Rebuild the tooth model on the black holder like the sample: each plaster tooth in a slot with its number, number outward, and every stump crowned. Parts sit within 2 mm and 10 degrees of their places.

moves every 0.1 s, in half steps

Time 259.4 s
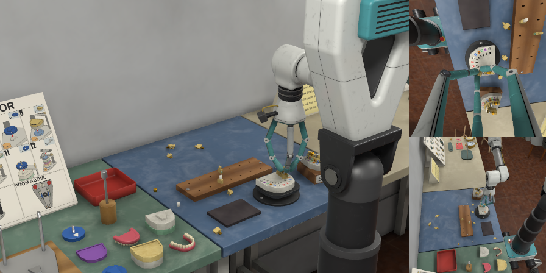C524 R550691628500600506500494600006t500497698i512505699m489505699e628585657

hold
hold
R498506499
R498514499t500500499
R498518499503500500500
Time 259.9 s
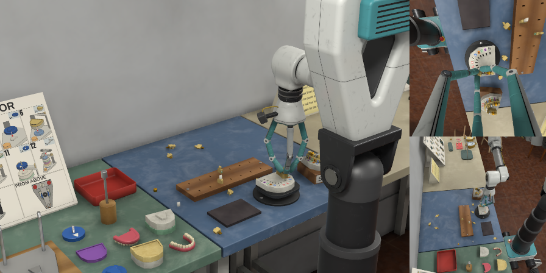C524 R550692628500600506500494600006t500497699i512505699m489505699e628586657

R498514499
R500510500t500505498i490496496m510496496
R500506503
R500504503
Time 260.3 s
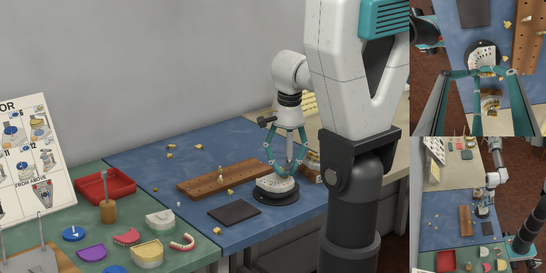C524 R550694629500600507500493600005t500498698i512505699m489504699e627587656

R500502500t500503499
R500502497m511497497
R500502497i489497497
hold
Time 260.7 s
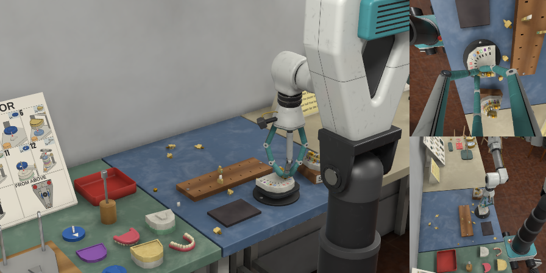C524 R550695629500600507500493600005t500498698i512505699m489504699e627587656

Rm511497496
hold
Rm512497496
hold
